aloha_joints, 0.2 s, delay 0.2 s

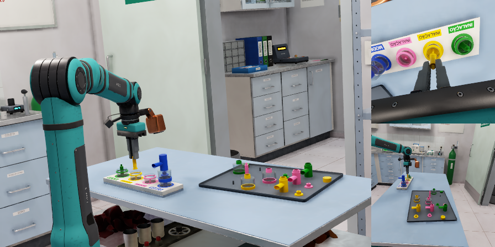R joints -29 -4 109 0 74 35, 541 271 109, 0 0 -100, 9 100 0, 12. Camera -708 -1081 530, 74 65 -17, 65 -76 -8
[-0.513, -0.062, 1.901, 0.001, 1.299, 0.604, 0.11]

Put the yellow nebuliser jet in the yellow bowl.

[-0.513, -0.050, 1.953, 0.001, 1.235, 0.603, 0.07]
